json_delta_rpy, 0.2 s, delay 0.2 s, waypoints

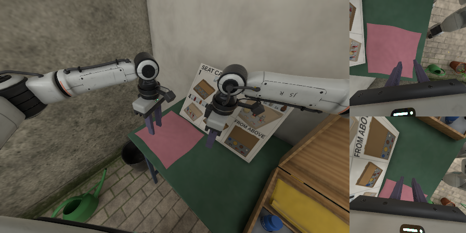R 438 -88 117, -4 0 -100, -93 38 3, 28. L 469 141 123, -3 1 -100, -93 36 3, 40. Base. Head 8 46. Camera 150 12 537, 69 10 -72, 14 -99 0

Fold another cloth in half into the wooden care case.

{"right": {"position": {"x": 23.0, "y": 93.5, "z": -44.3}, "rotation": {"roll": -0.2, "pitch": -2.2, "yaw": -16.5}, "grip": 0.31}, "left": {"position": {"x": 113.4, "y": 31.0, "z": -44.1}, "rotation": {"roll": -0.1, "pitch": -1.8, "yaw": -15.8}}, "head": {"pan": -0.1, "tilt": 0.0}}
